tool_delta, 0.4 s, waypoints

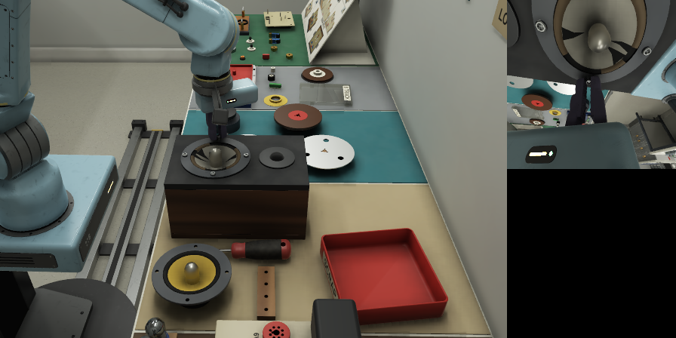R -72 495 778, 0 100 0, -92 0 -40, 8. Base. Camera 641, 0 60 80, 100 1 0

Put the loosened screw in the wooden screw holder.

R501500498500500467498 B500500500
